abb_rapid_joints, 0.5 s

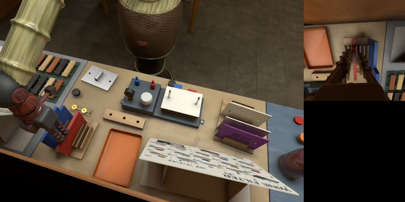R joints 10 63 -1 53 1 64 -7, 837 -134 158, 1 1 -100, -5 -100 -1, 19. Torso joints 282. Base. Camera 983 227 785, -49 -10 -87, -23 97 2
MoveAbsJ [9.7,63.2,-1.0,53.2,0.7,63.8,-7.3], vmax, fine, tool0;
g_MoveTo 19.0;
Set_torso [281.7];
Set_base [0.0,0.0,0.0];

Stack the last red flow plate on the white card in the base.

g_MoveTo 0.0;
